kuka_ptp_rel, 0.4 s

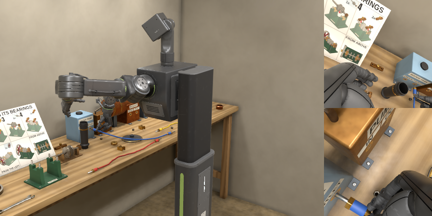R joints 71 27 -95 78 73 -63 154, 579 -68 65, 22 69 -69, -4 -70 -71, 4, tips 13 26 106, 20 41 105, 6 43 106, -8 35 49, -18 34 44. L joints -40 105 32 125 99 -32 97, 465 204 291, 3 -89 -46, -75 -32 58, 81, tips 13 10 103, 18 -89 104, 3 -90 105, -11 -90 102, -24 -88 86. Torso joints 756. Base. Camera -976 1504 838, 55 -78 -28, -82 -58 1

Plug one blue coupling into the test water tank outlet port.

R: PTP_REL {A1 -0.16, A2 -3.15, A3 1.24, A4 -7.52, A5 2.09, A6 0.00, A7 -5.09}
R: GRIP(0.0)
R: SET_ring({ring_x 0.0, ring_y 0.0, ring_z 1.0})
R: SET_little({little_x 0.3, little_y 0.1, little_z 1.0})
L: PTP_REL {A1 -0.38, A2 0.42, A3 0.12, A4 -0.38, A5 0.41, A6 0.29, A7 -0.28}
